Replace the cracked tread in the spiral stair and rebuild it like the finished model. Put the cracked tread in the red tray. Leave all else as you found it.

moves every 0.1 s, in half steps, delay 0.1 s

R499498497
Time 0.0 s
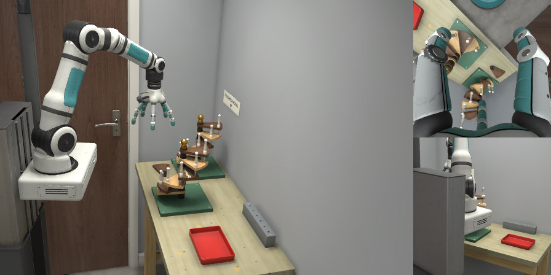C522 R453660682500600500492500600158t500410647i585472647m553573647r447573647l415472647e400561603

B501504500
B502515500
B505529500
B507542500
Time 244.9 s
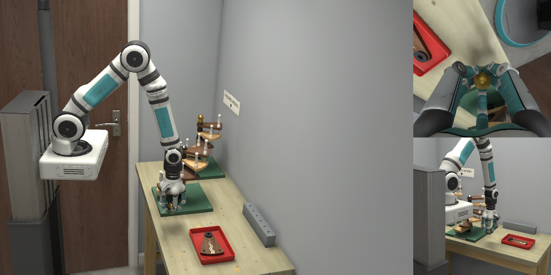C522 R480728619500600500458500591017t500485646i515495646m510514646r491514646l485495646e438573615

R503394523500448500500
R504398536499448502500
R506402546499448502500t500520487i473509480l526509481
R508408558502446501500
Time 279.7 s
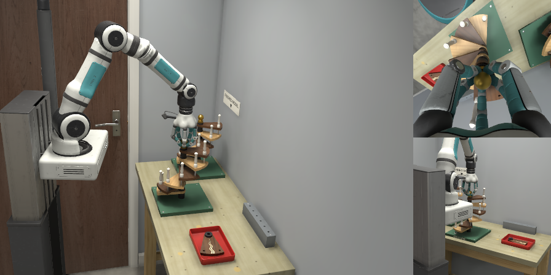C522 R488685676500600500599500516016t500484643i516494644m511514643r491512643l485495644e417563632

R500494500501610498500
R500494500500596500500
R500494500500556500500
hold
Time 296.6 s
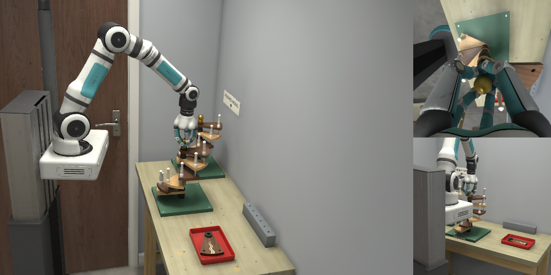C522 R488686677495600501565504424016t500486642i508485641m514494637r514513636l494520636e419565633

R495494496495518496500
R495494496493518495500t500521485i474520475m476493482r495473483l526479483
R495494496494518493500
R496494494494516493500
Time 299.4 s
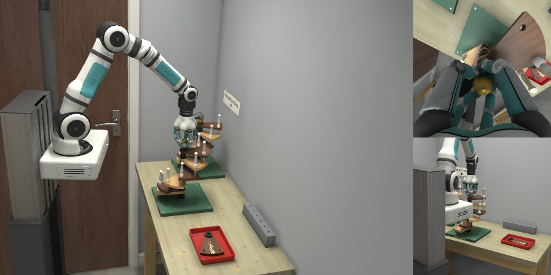C522 R488687677499600504489504401017t500485643i508483642m515492636r515512635l496519634e418564632

hold
hold
R496496498495518502500
R497496497495534502500
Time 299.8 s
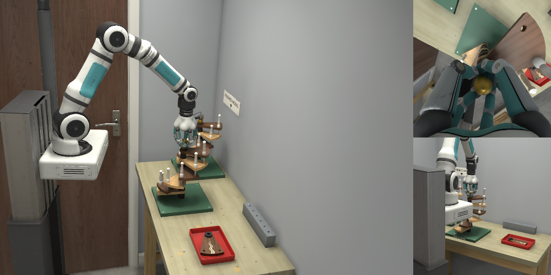C522 R488687677498600504484503401018t500485643i508483642m515492636r515512635l496520634e419564632

R497496497495542502500
R497496497495542502500r494475485
R497496497495534502500
R494496498495524502500
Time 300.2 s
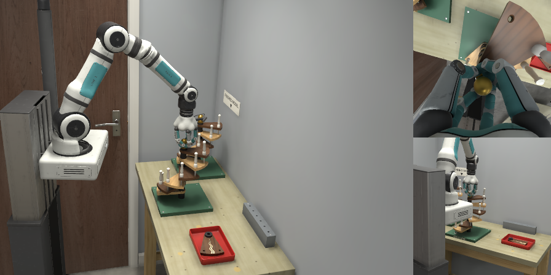C522 R489687677498600504460503408017t500485643i509483642m515492636r515511635l495520634e419564632

R494496499496518500500
R494496499497516501500
R494496499497514503500
R494496499497516503500
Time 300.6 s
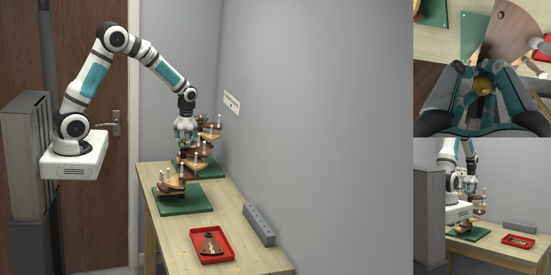C522 R489687677499600503451502413018t500485643i509483642m515492636r515511634l496519634e419564632

R494496499497526503500
R494496499497536503500r494476486
R494494499496540505500
R494494499496540505500l523479486
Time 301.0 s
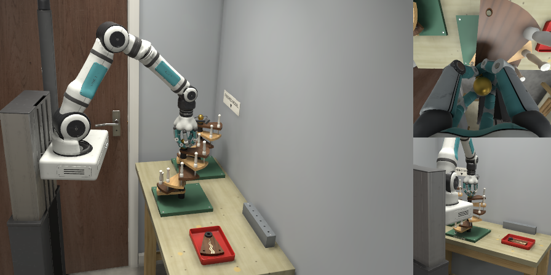C522 R489687677499600503434502425018t500485643i508483642m515492636r515511634l496520634e419564632

R494494499497528503500
hold
hold
Ri474521475m477494484r495478486l522481486
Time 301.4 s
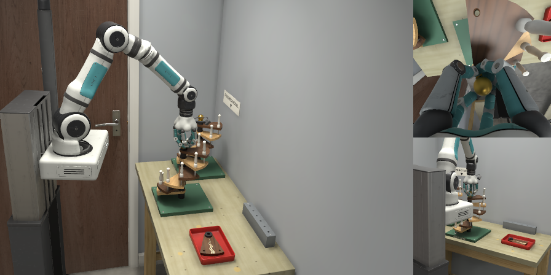C522 R489687677500600503426502432018t500485643i508483642m515491636r515511634l496520634e418564632

R494492499t500515490i481519483m482500491r491483493l514481493
Rt500499499i499512497m493514503r481498505l495478505
Rt500488503i516507504m502528510r472511511l479475512
Rt500486503i519506505m505532511r469514512l476473512
Rt500488503i516503504m504529509r469515511l478475510
Rt500495501i509503502m502517504r479512505l486482504
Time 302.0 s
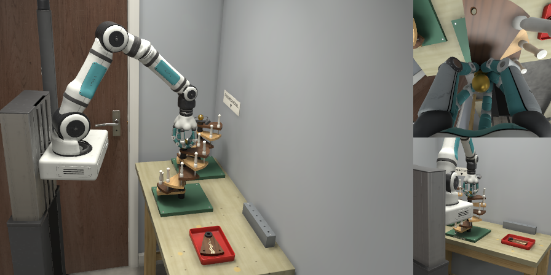C522 R488686677499600502425500434040t500471646i524489646m518521646r486524646l473494646e419564632

Rt500499500i504502501m499504501r494502501l498495501
Rt500502500m498498500r502497500l503501500
Ri499500500r505495499l504504499
Rt500501500i499500500
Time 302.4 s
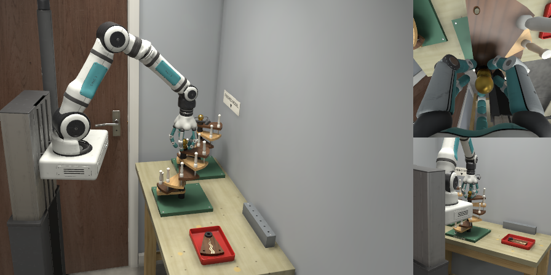C522 R488687677498600501425499434045t500471647i528491647m517525647r480526647l470489647e419564632

hold
R498496499l501500500
R498478499l501500500
R497454497
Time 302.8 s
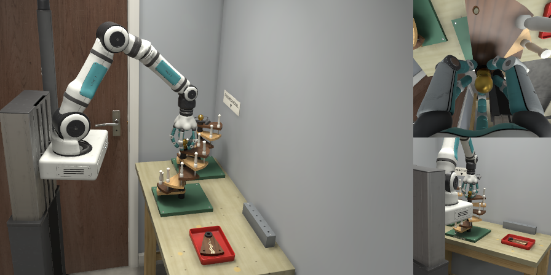C522 R488685677498600501425499434042t500471647i527491647m517524647r483524647l472491647e418564632

R499440493500498500500
R502436486500496500500t500499500i501500500m501500500r500501500l499500500
R504426469500492500500t500495500i505498500m503503500r498504500l496499500
R507418453500488500500t500492500i508497500m505506500r495506500l492498500
